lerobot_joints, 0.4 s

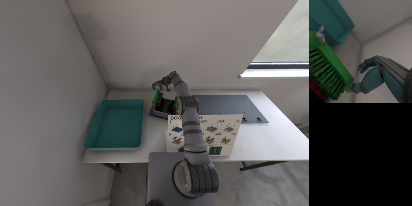R joints -2 65 0 43 47 54 -97, 681 134 145, 24 5 -97, 30 95 12, 38, tips 14 13 105, 20 64 105, 6 64 105. Torso joints 581. Base. Head 0 50. Camera 18 158 749, 64 0 -77, 0 -100 0
{"j1.pos": -2.2, "j2.pos": 64.9, "j3.pos": -0.1, "j4.pos": 43.3, "j5.pos": 47.5, "j6.pos": 53.7, "j7.pos": -96.8, "grip.pos": 47, "thumb_x.pos": 14.2, "thumb_y.pos": 13.4, "thumb_z.pos": 104.5, "index_x.pos": 19.6, "index_y.pos": 63.8, "index_z.pos": 105.3, "middle_x.pos": 5.9, "middle_y.pos": 64.3, "middle_z.pos": 105.1, "t1.pos": 580.5, "forward.pos": 0.0, "left.pos": 0.0, "turn_left.pos": 0.0, "pan.pos": 0.0, "tilt.pos": 49.9}

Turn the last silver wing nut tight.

{"j1.pos": -1.3, "j2.pos": 67.4, "j3.pos": 1.2, "j4.pos": 38.8, "j5.pos": 45.8, "j6.pos": 59.1, "j7.pos": -103.4, "grip.pos": 44, "thumb_x.pos": 15.2, "thumb_y.pos": 16.4, "thumb_z.pos": 104.5, "index_x.pos": 19.5, "index_y.pos": 63.7, "index_z.pos": 105.3, "middle_x.pos": 5.8, "middle_y.pos": 64.8, "middle_z.pos": 105.0, "t1.pos": 580.5, "forward.pos": 0.0, "left.pos": -0.1, "turn_left.pos": 0.0, "pan.pos": -0.1, "tilt.pos": 49.9}
